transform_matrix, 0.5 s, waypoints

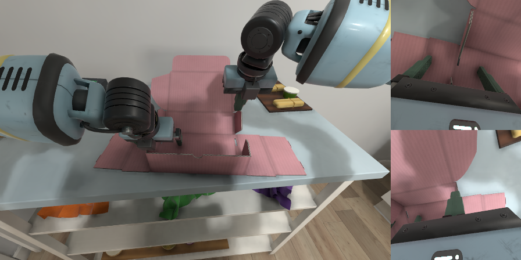R 629 -123 93, 35 1 -94, -1 -100 -1, 0. L 562 105 18, 52 -1 -86, -3 -100 0, 110. Base. Head 0 40. Camera 229 0 334, 77 0 -64, 0 -100 0
right matrix: 0.937 -0.005 0.349 0.629 -0.008 -1.000 0.005 -0.123 0.349 -0.008 -0.937 0.093; gripper: 0.000
left matrix: 0.855 -0.029 0.518 0.562 -0.025 -1.000 -0.015 0.105 0.518 0.000 -0.855 0.018; gripper: 0.110
base: 0.000 0.000 0.000
head: -0.001 0.692

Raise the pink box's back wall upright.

right matrix: 0.922 -0.002 0.388 0.586 -0.002 -1.000 0.000 -0.123 0.388 -0.001 -0.922 0.081
left matrix: 0.857 -0.008 0.516 0.565 -0.019 -1.000 0.016 0.107 0.515 -0.023 -0.857 0.000
